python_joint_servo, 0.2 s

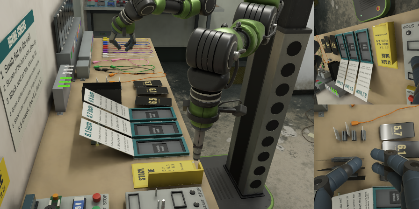R joints -34 16 86 -41 -81 -158, 550 -52 1047, -2 -46 -89, -100 -1 2, 12, tips 0 -15 145, 12 14 147, -12 14 147. L joints 51 32 68 0 -100 -163, 417 583 1068, -24 -59 -77, 29 71 -64, 126, tips 0 75 145, 12 -74 147, -12 -74 147. Torso joints 816. Base. Camera 646 1149 1463, -18 -85 -50, -98 18 5
right.servo_j([-0.602, 0.286, 1.508, -0.717, -1.410, -2.753])
right.gripper.move(0.012)
right.move_thumb(0.000, -0.015, 0.145)
right.move_index(0.012, 0.014, 0.147)
right.move_middle(-0.012, 0.014, 0.147)
left.servo_j([0.886, 0.566, 1.182, 0.005, -1.741, -2.837])
left.gripper.move(0.126)
left.move_thumb(0.000, 0.075, 0.145)
left.move_index(0.012, -0.074, 0.147)
left.move_middle(-0.012, -0.074, 0.147)
torso.move(0.816)
base.move(0.000, 0.000, 0.000)

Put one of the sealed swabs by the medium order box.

right.servo_j([-0.605, 0.287, 1.507, -0.719, -1.412, -2.752])
right.move_thumb(0.000, -0.016, 0.145)
left.servo_j([0.888, 0.568, 1.178, 0.005, -1.741, -2.839])
base.move(0.013, -0.030, -0.018)
